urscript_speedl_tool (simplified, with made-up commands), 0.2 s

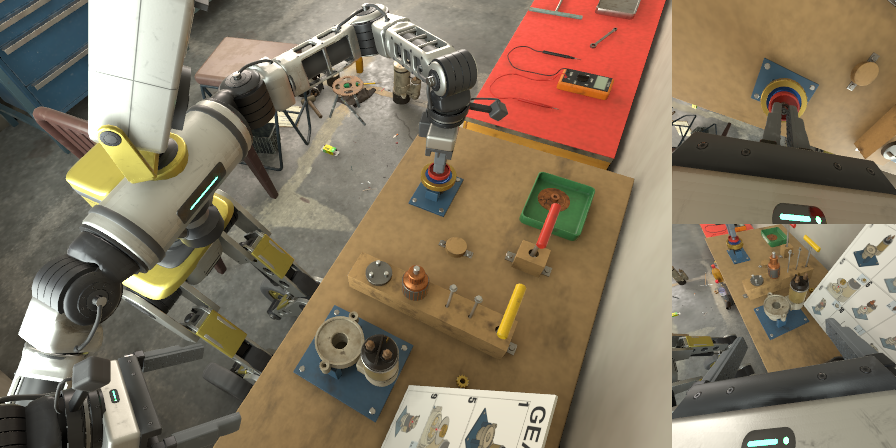R -212 515 126, 72 58 38, 60 -25 -76, 110. L 137 640 570, 0 100 0, -33 0 -94, 9. Base. Camera 731, -9 82 56, 99 11 0

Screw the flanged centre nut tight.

right: speedl(in_tool([0.000, 0.000, 0.000, 0.00, 0.00, 0.00]), a=5)
right: rq_move(0)
left: speedl(in_tool([0.000, 0.000, 0.000, 0.00, 0.00, 2.08]), a=5)
left: rq_move(255)
set_base([0.000, 0.000, 0.00])
